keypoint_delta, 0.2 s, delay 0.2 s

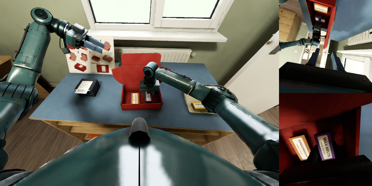R 56 486 382, 0 100 0, 100 0 3, 44. L -186 201 452, 86 50 3, -3 1 100, 40. Base. Head 0 50. Camera 533, 0 77 64, 100 0 0

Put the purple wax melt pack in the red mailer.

R501529500510501501491501501 L500500500 E499500
